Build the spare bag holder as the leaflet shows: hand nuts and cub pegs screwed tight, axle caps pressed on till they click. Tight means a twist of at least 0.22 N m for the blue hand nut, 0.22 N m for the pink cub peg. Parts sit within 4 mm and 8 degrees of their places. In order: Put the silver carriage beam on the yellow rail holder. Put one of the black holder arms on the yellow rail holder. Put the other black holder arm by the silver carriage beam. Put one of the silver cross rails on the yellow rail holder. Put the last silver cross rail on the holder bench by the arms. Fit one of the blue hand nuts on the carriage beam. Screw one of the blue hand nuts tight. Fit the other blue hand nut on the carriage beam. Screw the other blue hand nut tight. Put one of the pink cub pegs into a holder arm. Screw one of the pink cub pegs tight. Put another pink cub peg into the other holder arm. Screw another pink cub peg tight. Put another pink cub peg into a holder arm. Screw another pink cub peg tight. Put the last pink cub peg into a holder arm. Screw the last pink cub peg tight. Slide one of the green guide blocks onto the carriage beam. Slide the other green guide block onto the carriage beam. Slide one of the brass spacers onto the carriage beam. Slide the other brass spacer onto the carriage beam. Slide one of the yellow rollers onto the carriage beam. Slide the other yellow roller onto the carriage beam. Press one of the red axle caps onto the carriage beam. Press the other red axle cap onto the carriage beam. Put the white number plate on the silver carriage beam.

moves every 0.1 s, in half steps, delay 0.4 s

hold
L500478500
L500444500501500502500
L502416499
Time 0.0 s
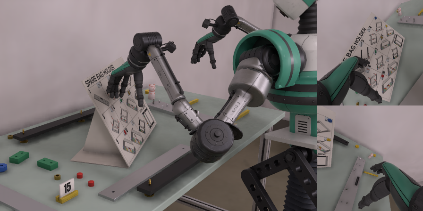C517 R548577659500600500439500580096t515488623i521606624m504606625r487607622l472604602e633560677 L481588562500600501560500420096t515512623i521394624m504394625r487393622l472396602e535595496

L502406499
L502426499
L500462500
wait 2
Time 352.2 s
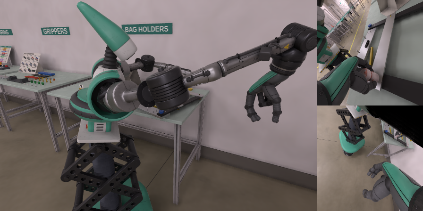C523 R576562369516594469458535584044t515517624i524576625m506577626r490540566l478539560e505537363 L532623554499600496600501496024t516474624i523434625m506436624r490457556l478458551e479555567

Lt500501500i500499500m500499500
L498500501502496499500t500501500i500498500m500498500
L498500501502490499500t500501500i500497500m500497500
L500500500500470500500t500501500i500497500m500497500
L500500500500442500500t500506499i500492500m500492500r500502502l500501502
L501500502501410498500t500507499m500492501r500501504
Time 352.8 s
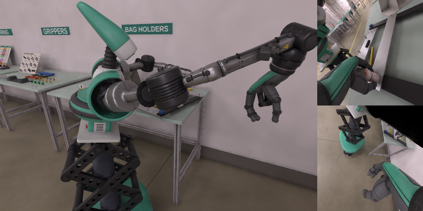C523 R576562369516594469458535584044t515517624i524576625m506577626r490540566l478539560e505537363 L531623554498600497600502498027t516477625i523434625m506435624r490457556l478458551e479555567

L499500502501388498500t500505500r500502507l501502505e463510539
L499500502500380500500t500501500m500497501l500501504
L499498502498378499500r500500503l500500503e428498558
L499498502498378499500i501499500m500499500r500500502l500500502
L499496502499376498500t500499500r500500502e398492562
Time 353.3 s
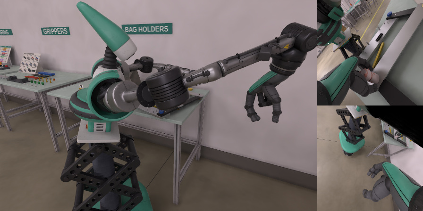C523 R576562369516594469458535584044t515517624i524576625m506577626r490540566l478539560e505537363 L532623554500600497590502544043t515483624i523425625m506426625r490458559l478459553e477558569

L500498500499376498500l501500501
L500498500499378498500r500500502l501500501
L500498500499384498500r500501501e397490532
L500498500499390498500r500501501l500501501
L498496499499402498500
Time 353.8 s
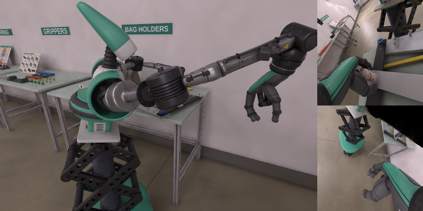C523 R576562369516594469458535584044t515517624i524576625m506577626r490540566l478539560e505537363 L532622554499600498493502600044t515483624i524424625m506424625r490459565l478460558e453557586

L499498498499414498500
L501498498501420498500l500500501
L501500498501422498500
L499498498501422498500e492510500
L498498499501420498500
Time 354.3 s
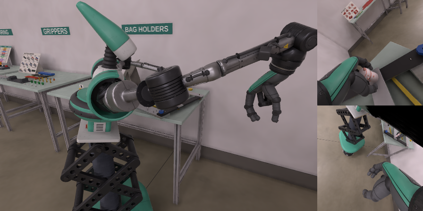C523 R576562369516594469458535584044t515517624i524576625m506577626r490540566l478539560e505537363 L532622554499600498421501561044t515483624i524424625m506424625r490460566l478461559e435556590

L499498502500412500500
L502498501500404500500
L501500498502394501500
L501500498502386501500
L501500498502380501500e610488466
